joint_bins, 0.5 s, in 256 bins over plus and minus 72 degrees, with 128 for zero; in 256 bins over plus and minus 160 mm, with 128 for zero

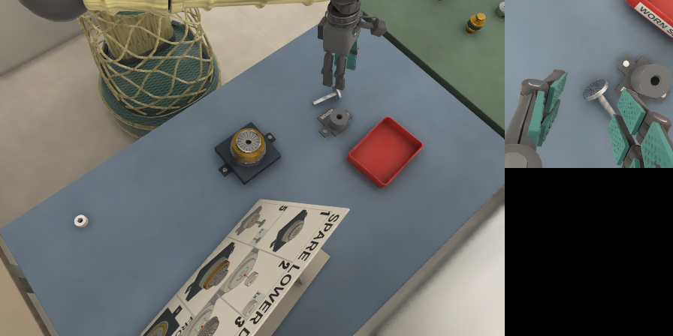R joints 113 6 74 86 103 72 49, 767 225 81, 22 9 -97, 47 -88 3, 56. Torso joints 437. Camera 1093 -262 776, -30 24 -92, 55 84 4

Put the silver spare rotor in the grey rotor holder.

120 121 135 108 137 147 43 155 128
